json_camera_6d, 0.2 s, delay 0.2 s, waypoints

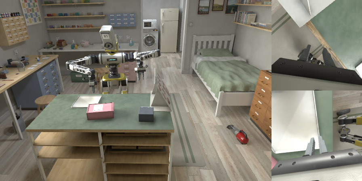R -428 11 1944, 3 91 42, -3 -42 91, 14. L 52 -123 2012, 5 98 18, -82 14 -56, 41. Base. Camera 1704, -3 -91 -42
{"right": {"position": [-0.428, 0.011, 1.944], "rotation": [-0.999, 0.040, -0.018, -0.033, -0.422, 0.906], "gripper": 0.014}, "left": {"position": [0.052, -0.123, 2.012], "rotation": [0.575, 0.118, -0.809, -0.816, 0.142, -0.560], "gripper": 0.041}, "base": [0.000, 0.000, 0.000]}

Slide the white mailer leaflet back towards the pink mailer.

{"right": {"position": [-0.427, 0.011, 1.944], "rotation": [-0.999, 0.041, -0.031, -0.045, -0.420, 0.906], "gripper": 0.014}, "left": {"position": [0.052, -0.123, 2.012], "rotation": [0.576, 0.118, -0.809, -0.816, 0.141, -0.560], "gripper": 0.041}, "base": [0.000, 0.000, 0.087]}
